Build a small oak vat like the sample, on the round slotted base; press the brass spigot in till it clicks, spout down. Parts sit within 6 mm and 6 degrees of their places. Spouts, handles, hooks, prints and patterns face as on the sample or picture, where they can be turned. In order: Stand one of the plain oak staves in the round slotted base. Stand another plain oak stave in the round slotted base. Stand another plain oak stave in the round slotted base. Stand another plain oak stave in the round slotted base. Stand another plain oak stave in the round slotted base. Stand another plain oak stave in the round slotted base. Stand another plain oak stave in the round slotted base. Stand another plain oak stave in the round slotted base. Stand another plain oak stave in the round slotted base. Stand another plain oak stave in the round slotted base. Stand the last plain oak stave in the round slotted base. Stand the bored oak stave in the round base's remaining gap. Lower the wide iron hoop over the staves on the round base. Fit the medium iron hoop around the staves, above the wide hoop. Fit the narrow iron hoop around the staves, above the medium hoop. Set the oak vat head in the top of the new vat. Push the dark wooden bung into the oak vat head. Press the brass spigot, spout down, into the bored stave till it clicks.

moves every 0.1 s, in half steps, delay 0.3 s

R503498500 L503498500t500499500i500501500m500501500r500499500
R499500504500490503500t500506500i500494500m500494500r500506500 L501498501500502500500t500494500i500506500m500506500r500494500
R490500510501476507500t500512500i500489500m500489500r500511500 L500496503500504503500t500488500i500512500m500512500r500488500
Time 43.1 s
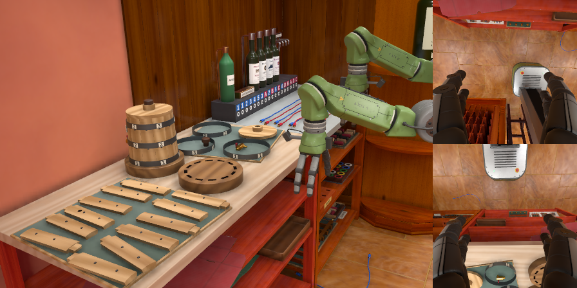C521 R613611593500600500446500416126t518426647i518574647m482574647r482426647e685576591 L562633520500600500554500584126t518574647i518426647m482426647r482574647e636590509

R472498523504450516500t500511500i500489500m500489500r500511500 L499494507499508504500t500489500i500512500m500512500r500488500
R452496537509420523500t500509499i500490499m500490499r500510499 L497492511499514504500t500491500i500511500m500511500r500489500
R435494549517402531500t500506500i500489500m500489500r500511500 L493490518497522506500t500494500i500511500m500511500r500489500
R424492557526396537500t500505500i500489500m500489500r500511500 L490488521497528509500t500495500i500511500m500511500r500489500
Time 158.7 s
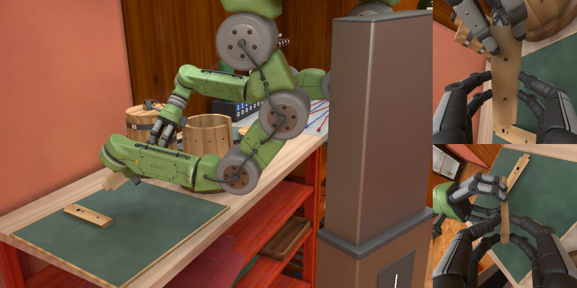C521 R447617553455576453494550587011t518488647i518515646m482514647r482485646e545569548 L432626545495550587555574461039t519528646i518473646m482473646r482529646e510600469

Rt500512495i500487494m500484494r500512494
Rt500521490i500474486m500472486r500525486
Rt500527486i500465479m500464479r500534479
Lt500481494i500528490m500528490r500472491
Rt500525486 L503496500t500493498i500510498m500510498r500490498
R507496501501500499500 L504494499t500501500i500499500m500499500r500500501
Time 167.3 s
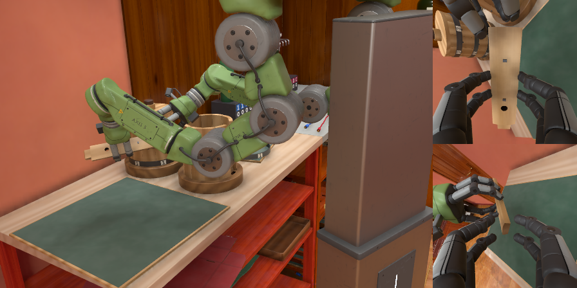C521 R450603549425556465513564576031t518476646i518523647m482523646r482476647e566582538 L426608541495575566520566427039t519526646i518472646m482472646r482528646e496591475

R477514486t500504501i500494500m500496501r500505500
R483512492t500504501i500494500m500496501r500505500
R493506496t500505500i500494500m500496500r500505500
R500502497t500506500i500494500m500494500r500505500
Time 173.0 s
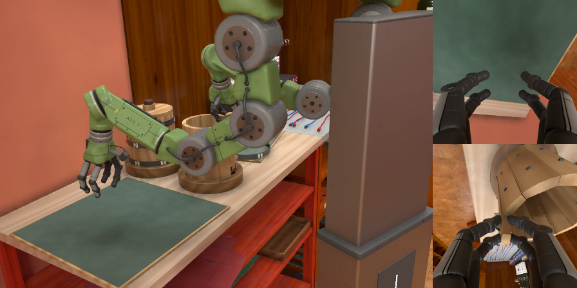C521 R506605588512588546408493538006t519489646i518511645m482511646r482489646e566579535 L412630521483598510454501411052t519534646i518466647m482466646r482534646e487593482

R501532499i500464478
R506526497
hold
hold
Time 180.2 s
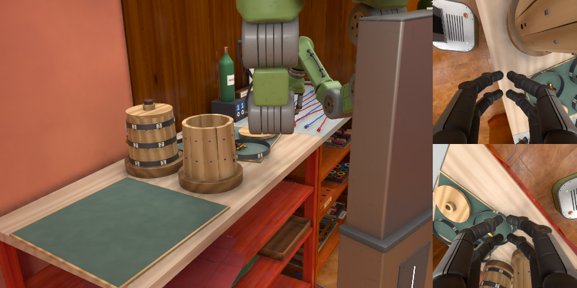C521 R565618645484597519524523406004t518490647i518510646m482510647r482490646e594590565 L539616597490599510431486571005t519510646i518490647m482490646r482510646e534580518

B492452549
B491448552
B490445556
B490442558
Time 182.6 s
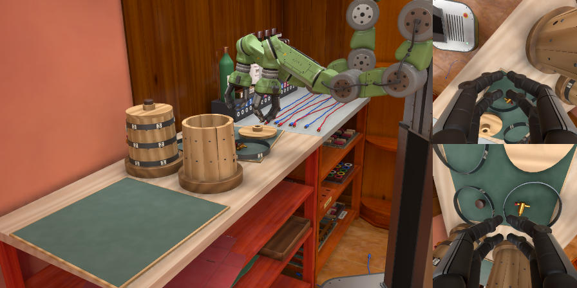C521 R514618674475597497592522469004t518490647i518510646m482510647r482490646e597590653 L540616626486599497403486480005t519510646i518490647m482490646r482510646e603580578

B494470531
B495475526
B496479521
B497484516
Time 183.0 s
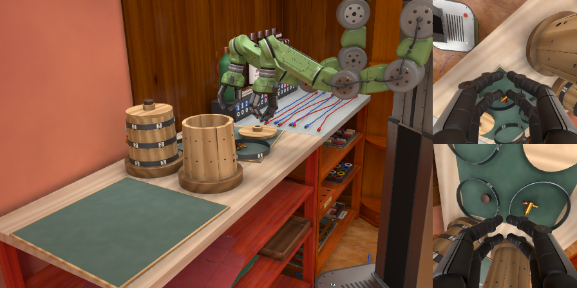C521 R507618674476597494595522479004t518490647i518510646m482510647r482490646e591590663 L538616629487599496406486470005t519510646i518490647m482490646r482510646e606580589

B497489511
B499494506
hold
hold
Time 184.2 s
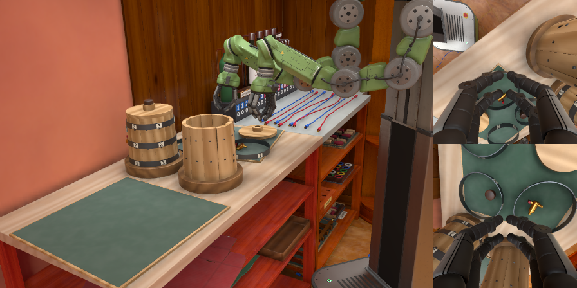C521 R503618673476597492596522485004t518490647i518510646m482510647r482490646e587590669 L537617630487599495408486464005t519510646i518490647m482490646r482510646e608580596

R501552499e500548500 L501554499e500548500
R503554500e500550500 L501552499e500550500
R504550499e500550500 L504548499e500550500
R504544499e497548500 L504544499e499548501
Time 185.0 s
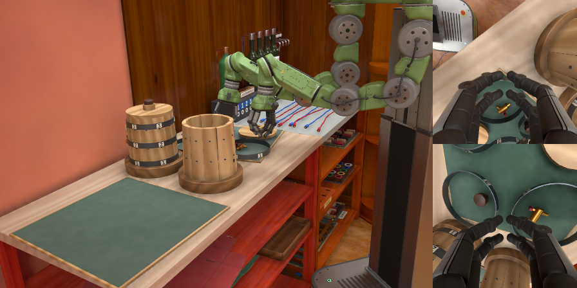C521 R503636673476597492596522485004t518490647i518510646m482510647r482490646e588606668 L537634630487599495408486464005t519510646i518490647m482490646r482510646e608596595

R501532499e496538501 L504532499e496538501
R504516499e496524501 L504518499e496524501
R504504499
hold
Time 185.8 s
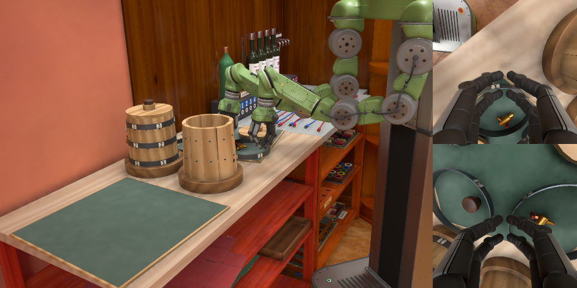C521 R503646673476597492596523485004t518490647i518510646m482510647r482490646e587618669 L537644630487599495408486464005t519510646i518490647m482490646r482510646e608608596

R517500525506480497500 L504504501
R533502552510460493500 L504508504
R547502580515438490500 L506512506
R547506583514436491500 L506514506
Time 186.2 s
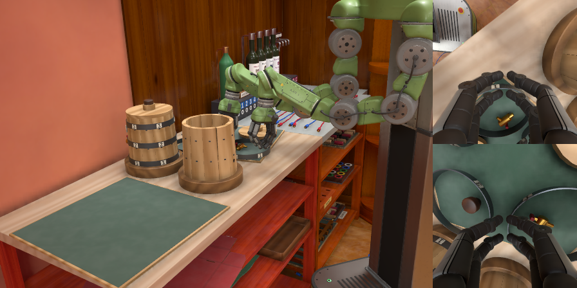C521 R504646674477597493597522489004t518490647i518510646m482510647r482490646e587618669 L537645630487599495408486464005t519510646i518490647m482490646r482510646e608608596

R536508563510452493500 L504516504
R521512535507472496500 L503516500
R509514511 L503512497
R504512501 L503506497
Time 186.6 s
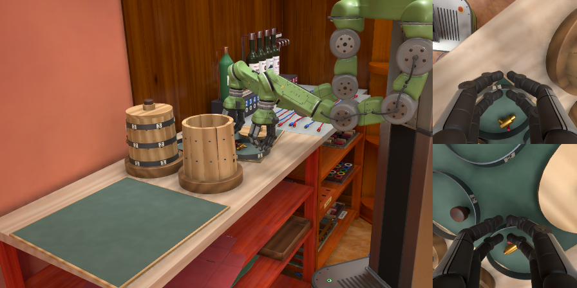C521 R512647689485599494594516529004t518490647i518510646m482511647r482490646e589618673 L538647631487599495408486464005t519510646i518490647m482490646r482510646e608609596

R503504497 L503502497500498500500
R503500497500500500500
hold
hold
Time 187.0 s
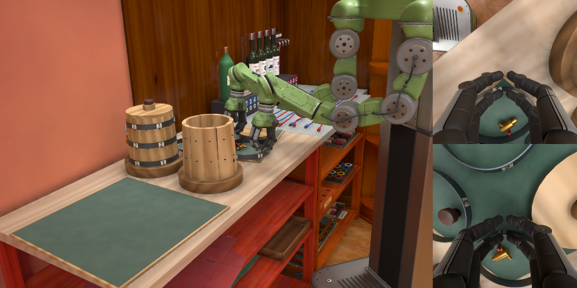C521 R514650692487599495592514537004t518490647i518510646m482511647r482490646e589619674 L538650631487599495408486464005t519510646i518490647m482490646r482510646e609611596

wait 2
R503496497 L503498497
hold
L504498499
R504498499
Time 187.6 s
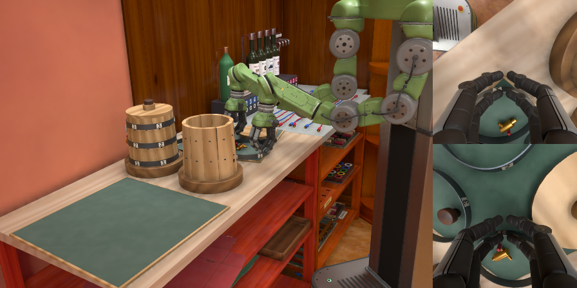C521 R514650692487599495592514537004t518490647i518510646m482511647r482490646e589619674 L538650631487599495408486463005t519510646i518490647m482490646r482510646e609611596

hold
R503502500 L501502499
R501518501 L501520499
R501534501 L501536501
R501540499 L501540504
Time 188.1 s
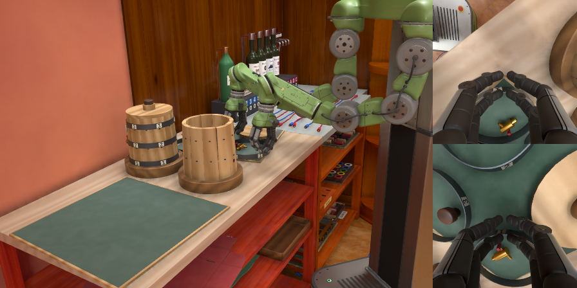C521 R514650692487599495592514537004t518490647i518510646m482511647r482490646e590619674 L538650631487599495408486463005t519510646i518490647m482490646r482510646e609611596

R503534494 L500532506
R507518490 L499518507
R507506487 L499506510
R507498487 L500498508
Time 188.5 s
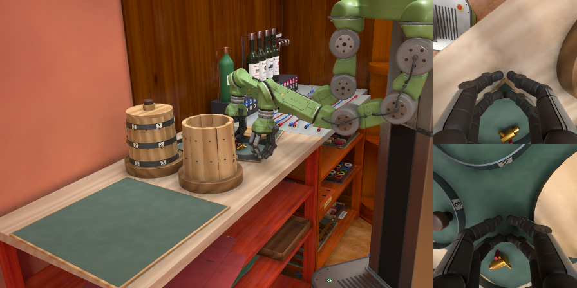C521 R514657692487599494592514537004t518490647i518510646m482511647r482490646e590622674 L538657632488599495408487463005t519510646i518490647m482490646r482510646e609613596

R507492490 L499494507
R506482491 L500480506
R503464491 L500462506
R501438493494498497500 L500432506507502504500r500501500
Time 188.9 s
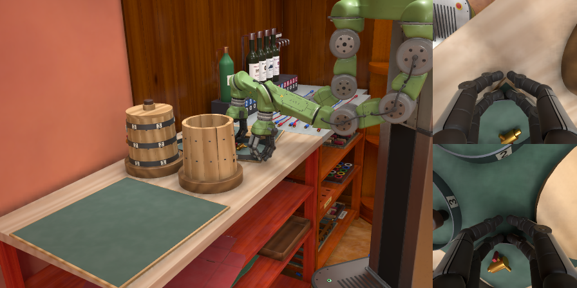C521 R515658690487599495592514537004t518490647i518510646m482511647r482489646e592624673 L537658633488599494408486463005t519510646i518490647m482490646r482510646e609613596

R501414493490498496500 L500410503511502506500
R497404489487498496500r500500501 L496398499514502506500
R490402482487498496500m500499500 L490398490513502504500
R472400469487496496500 L474398480514502506500
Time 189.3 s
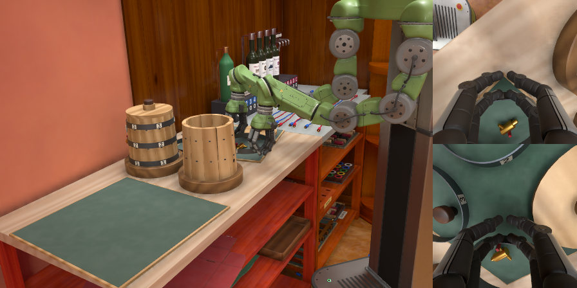C521 R514649690488599493592514537004t518490647i518510646m482511647r482489646e590620674 L537650633486599496408486464005t519510646i518490647m482489646r482510646e608611597

R454396458486496494500 L457394469514500506500
R445394451486496494500 L446392464514500506500
R439394448487496496500 L439390462513500504500r500500501
R439400445m500499499 L440398461m500500501
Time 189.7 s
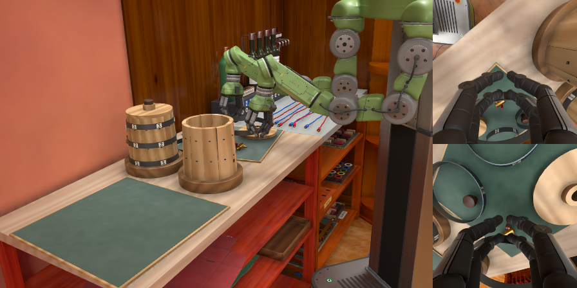C521 R510630687491599486592514537004t518490647i518510646m482511647r482490647e585603676 L533630630483598504408486463005t519510646i518490647m482490646r482511646e606603595

R442410442r500500499 L442406459
R446426441499498501500 L447422459503498503500
R449442438 L452440458
R456460434497498500500 L456460454503498503500
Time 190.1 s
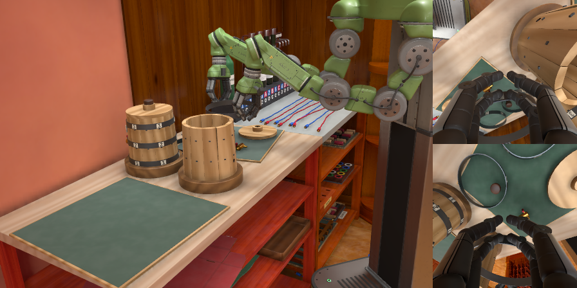C521 R497610678494598480592513538004t518490647i518510646m482511647r482489647e572580676 L520610621482598510408486462005t519510646i518490647m482489647r482511647e596589591

R461476431497498500500 L460474449r500500499
R466492427r500501500 L469488446503498500500
R471500424497496503500 L474498444
R480506421m500499500 L480504441503498503500m500499499
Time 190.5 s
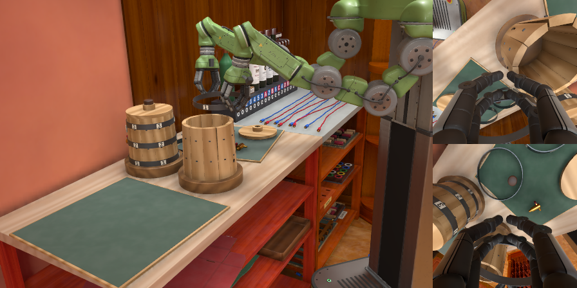C521 R486600668495598480591513539004t518490647i518510646m482511646r482489646e562569672 L510601611481598510409486461005t519510646i518490647m482490647r482511647e588578587

R485506418 L485504438
R490504414r500501500 L490502434503498503500
R494500412497498500500r500502500 L494498432
R495492411 L497492429501498501500
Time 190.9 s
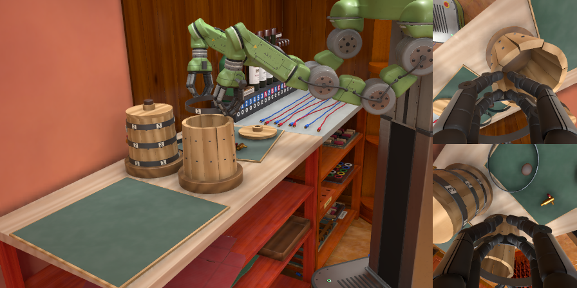C521 R480601655495598480591513540004t518490647i518510646m482511646r482489647e556569666 L504601598481598509409486460005t519510646i518490647m482490647r482511647e584576581

R498486411497496500500 L498488431501498501500m500500501
R498480414 L497480432501498501500
R498480422 L497478441
R500486441 L495482459
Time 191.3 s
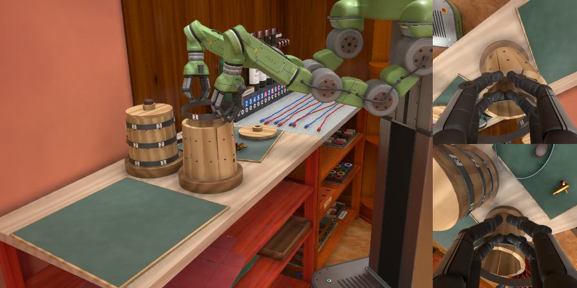C521 R477601639495598480590513541004t518490647i518510646m482511647r482489647e553569659 L503601582481598509410486459005t519510646i518490647m482489646r482510646e583577574

R501496462r500501499 L497494477
R503506477 L500504494
R504510487e500502494 L501510504
hold
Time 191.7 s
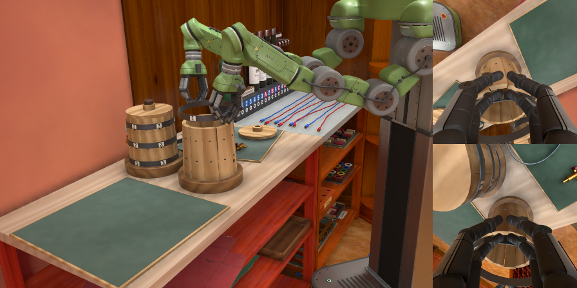C521 R476599627495598480590513542004t518490647i518510646m482511647r482490647e550565652 L501599570481598509410486458005t519510646i518490647m482490647r482511646e582574568

R508500491m500498500 L503500508
hold
L501496507
hold
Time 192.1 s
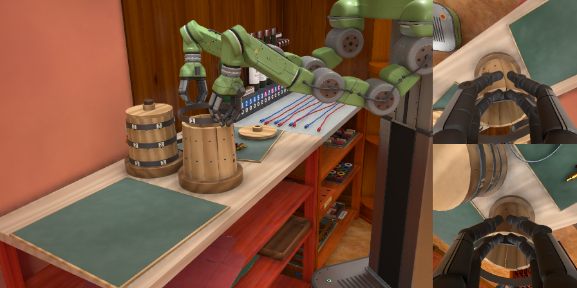C521 R475600626495598479590513542004t518490647i518510646m482511647r482490646e550565651 L501601570481598509410486458005t519510646i518490647m482490647r482511646e582576567

hold
R507512490m500499499 L503510508
R508526491 L506524508503498500500r500500501
R508532491 L504530507
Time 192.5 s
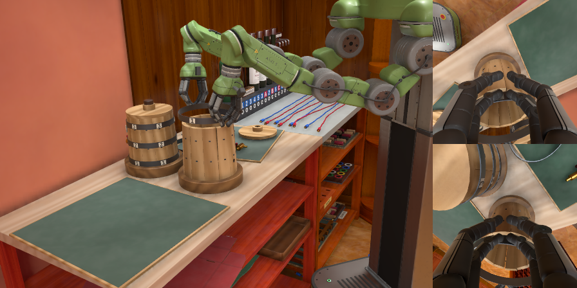C521 R475601626495598479590513542004t518490647i518510646m482510647r482489646e550566651 L501601569481598509410486458005t519510646i518490647m482490647r482511646e582576567

R504526490r500502500 L501526507
R496522487 L490520504
R490516485 L484516502
R500508480 L494508497r500500499
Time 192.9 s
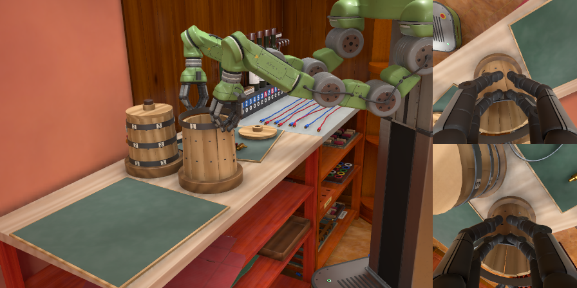C521 R475606626495598479590513542004t518490647i518510646m482510646r482489646e551569651 L501606569481598509410487457005t519510646i518490647m482489647r482510647e582579567

R518504479 L513502496
R531500486 L525498503
R532498496 L527498513
R524498507 L520498525
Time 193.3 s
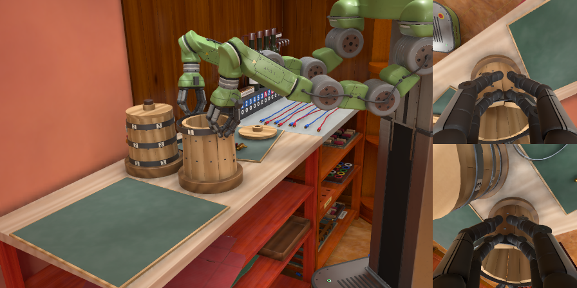C521 R473609624495598479590513542004t518490647i518510646m482511647r482490647e549571651 L500609568482598509410487458005t519510646i518490647m482489647r482510647e581581566

R514502514r500501499 L509500531
R499504516 L495500531
R487502510 L483500526
R482498496 L477498514m500499500
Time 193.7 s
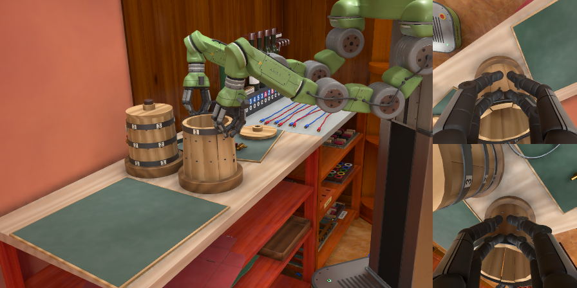C521 R478609626495598479590514542004t518490647i518510646m482511647r482490647e553574651 L504610569481598509411486457005t519510646i518490647m482490647r482511646e585583566

R484500485 L479500502
R498502476 L493502493
R513508473 L507506490
R518524479m500498500 L514522497
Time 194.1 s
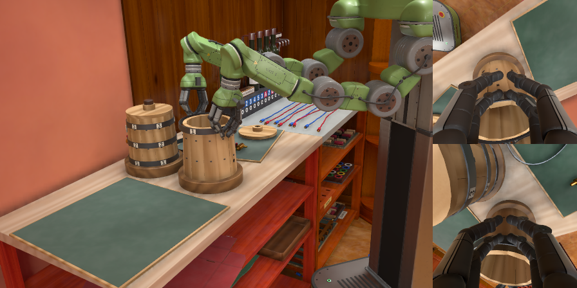C521 R474611628495598479590513542004t518490647i518510646m482511646r482489646e551573653 L500611572482598509410487457005t519510646i518490647m482489647r482510646e583583568

R517540489 L513540504
R513558493 L507558510
R508568494 L501566510r500501501
R506568491 L500566508
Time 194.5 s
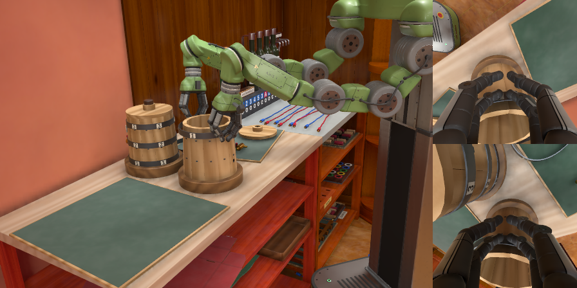C521 R475614626495598480590513542004t518490647i518510646m482511647r482489646e551575651 L501615570481598509410487457005t519510646i518490647m482489646r482510646e583584567

R506554491 L500552508
R507530490r500502500 L501530507
R507508490m500499499
hold
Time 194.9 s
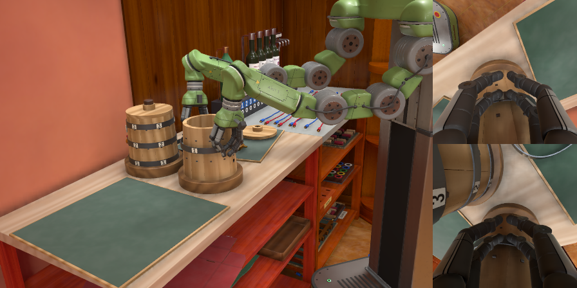C521 R475628626495598479590513542004t518490647i518510646m482510647r482489646e553584652 L501628570482598509410487458005t519510646i518490647m482489646r482511647e585593567

L503494508
hold
Lm500501500
R503500491497500503500 L496496507501502504500m500501500
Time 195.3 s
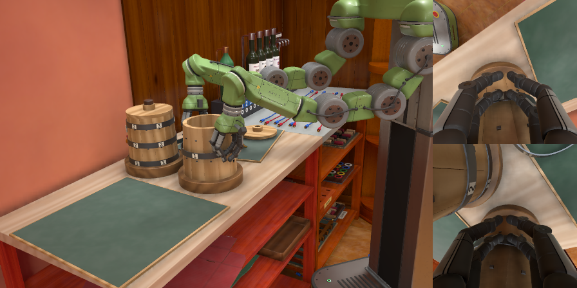C521 R475630626495598479590513542004t518490647i518510646m482511647r482490647e553586652 L501631570481598509410487458005t519510646i518490647m482489646r482511647e586596567

R497502489494500509500 L492496506499502510500r500500499
R500502486493500510500 L494496503499500513500m500500501
R510498482 L504498499m500499500
R520498483r500501499 L514498500501500504500m500501500
R523498489m500497499 L517496506m500501499
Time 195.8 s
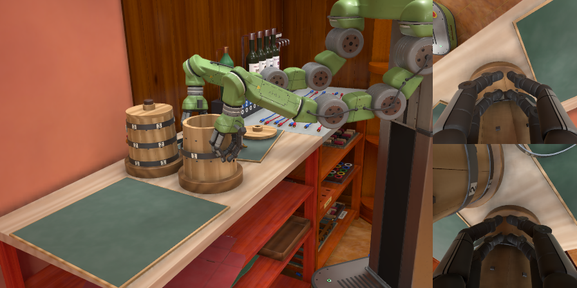C521 R474631626493597478589516542004t518490647i518510646m482511647r482490647e554588652 L500631570479597508410484458005t519510646i518490647m482490647r482511647e586597567

R520500497 L514498514
R514500506m500498500 L507498521r500500501
R507500507 L502498524
R499498504 L493496521
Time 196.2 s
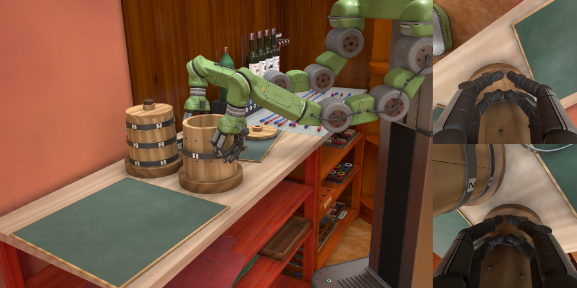C521 R476631625490597477589519541004t518490647i518510646m482511646r482489647e556591652 L502631569476597507411481458005t519510646i518490647m482489647r482511646e589600567

R493500499 L487496516r500499500
R489500492r500503499 L483496509
R494500486 L490498501
R506500483 L501500499m500501500
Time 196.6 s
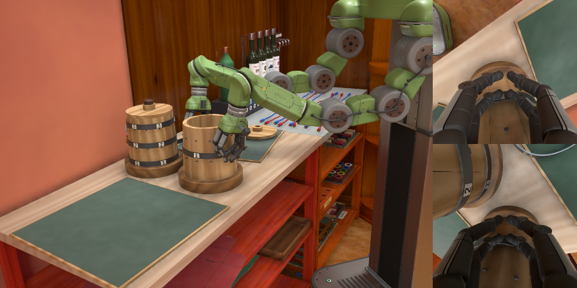C521 R476632627490597477589519541004t518490647i518510646m482510647r482489647e557592653 L502632571476597507411481458005t519510646i518490647m482490646r482511647e589600568

R514508483 L508506500
R513518487m500499499 L509518503
R510518490 L504518507
hold
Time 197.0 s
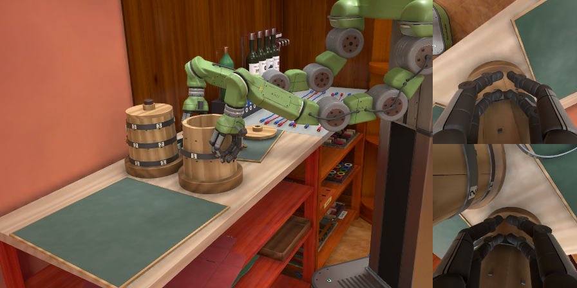C521 R474632627490597477589519542004t518490647i518510646m482510647r482489647e555590653 L500632570476597507411481458005t519510646i518490647m482489647r482510647e588599568

Lm500501500
R506500491
Lr500500499
R507508490 L501506507
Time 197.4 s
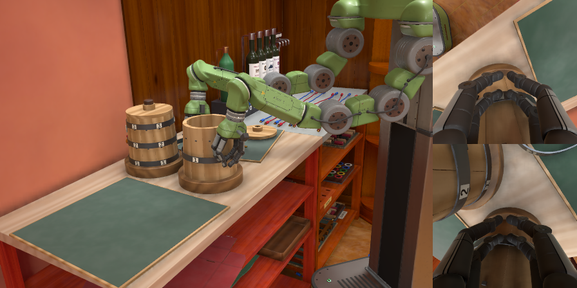C521 R475636626490597477589519541004t518490647i518510646m482511646r482490646e556593653 L501636570476597507411481458005t519510646i518490647m482489647r482511647e589601568

R507524490r500502500 L501524507
R507540490 L501538507m500501500
R506546491 L499542507r500499500
R507540490m500498500 L499536510
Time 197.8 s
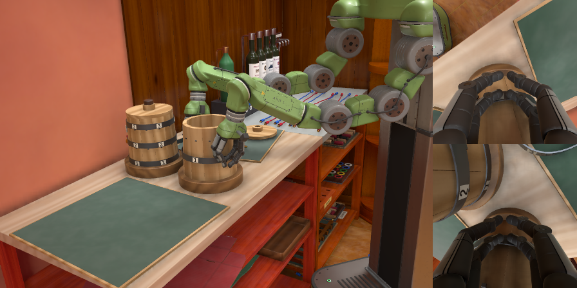C521 R475636626490597477589519541004t518490647i518510646m482511646r482490646e556593653 L501636570476597507411481458005t519510646i518490647m482490647r482511646e589602568

R507528487 L499526513
R507518484 L499516516
R508514483 L499510516
R508512483r500501499 L497506517m500499500r500498500
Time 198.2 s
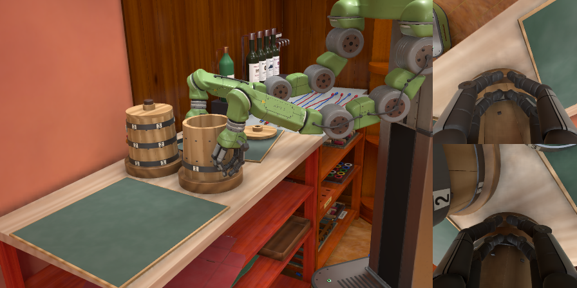C521 R475645626490597477589519541004t518490647i518510646m482511646r482490647e557597653 L501645570476597507411481458005t519510646i518490647m482490647r482511646e591605568

R508508483497498500500m500499500r500502499 L496502516
Lr500497499
Lm500499501r500497499
Lr500497499
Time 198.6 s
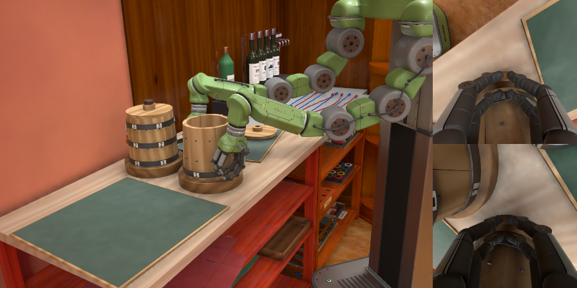C521 R475648626490597477589519541004t518490647i518510646m482510646r482489647e557598653 L502648570477597506411481458005t519510646i518490647m482491646r482512647e591607568

R508506483m500500501 L497500517
R508514483 L497510517
R508522483 L496518516r500496499
R507524482r500504498 L496518516
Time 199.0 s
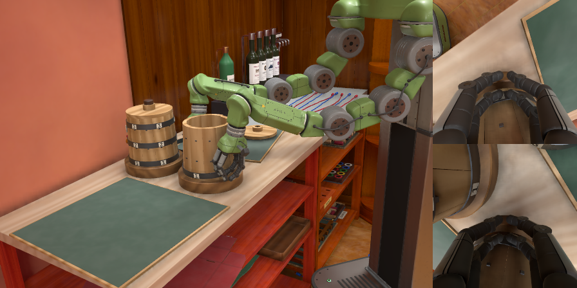C521 R475648626490597478589519542004t518490647i518510646m482510646r482489647e558599653 L501648570477597506411481458005t519510646i518490647m482490646r482511647e591607568

R507518482m500501501 L496512516m500499501
R508510483
Rm500501501 Lr500497498
hold
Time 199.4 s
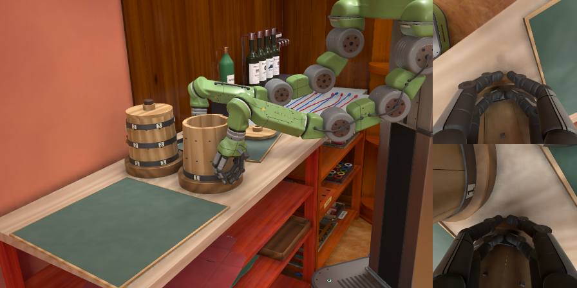C521 R475652626490597478589519542004t518490647i518510646m482510646r482489647e558600653 L501651570476597506411481458005t519510646i518490647m482489646r482510647e592608568

Rm500502501
R507504487 L499502510
R503500497r500504499 L503500497
R500494508 L508494486
R497488517m500502501 L514484474m500499501
R493480524r500501500 L524476476500500503500r500500501
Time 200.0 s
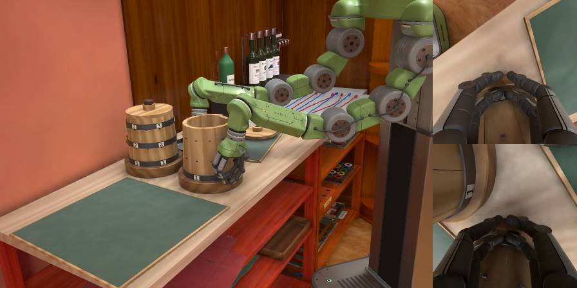C521 R475652626490597477589519542004t518490647i518510646m482510646r482489646e558600653 L501651570476597507411481458005t519510646i518490647m482490646r482511646e592608568

R492474528500502503500m500500499r500498501 L535476487497502506500m500501500r500502501
R493472533500508508500 L554484511493506513500m500501499
R497470534500516517500r500498501 L579488542489512523500
R502470538500522525500 L601490563485516530500
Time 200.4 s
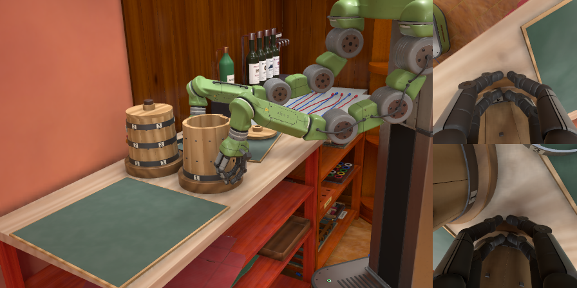C521 R474650629490597476589519542004t518490647i518510646m482511647r482492646e557599655 L503649566475596508411480458005t519510646i518490647m482488647r482508645e594609566

R503466540499524530500r500499500 L611490573483516531500
R504468535497522528500 L599492564482514527500
R502476524499518521500 L572496546486510520500
R499488513500510511500 L541498527492506511500
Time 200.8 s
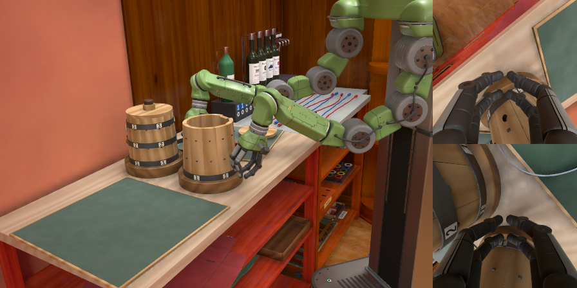C521 R472644636478595478590529533004t518490647i518510646m482511646r482490647e561603658 L517646573461592503413465467005t519510646i518490647m482490646r482510646e612621570

R497496503500504506500
L503500503500502500500
R503500500500500500500
hold
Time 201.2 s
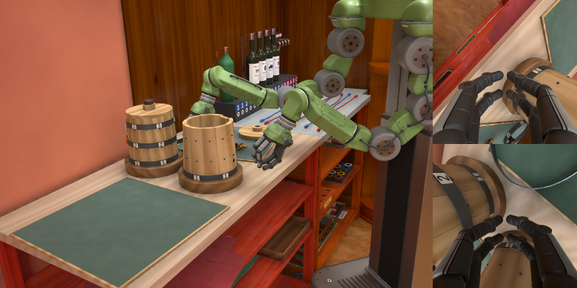C521 R472639642461590480588543522004t518490647i518510646m482511646r482490647e568609660 L533644583448585497417448477005t519510646i518490647m482490646r482510646e632628573

hold
hold
R503498500 L503500500
R503500500 L501500501
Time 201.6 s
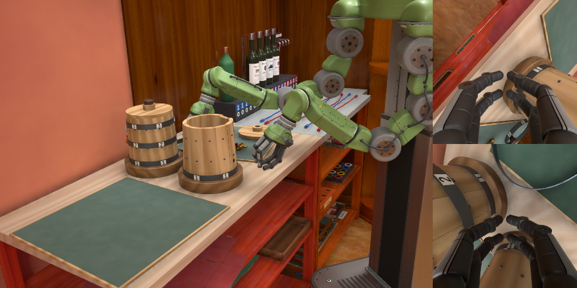C521 R471639642460590480587544521004t518490647i518510646m482511646r482490647e569610660 L533645583448585498417448478005t519510646i518490647m482490646r482510646e632628573

hold
hold
hold
B500500498
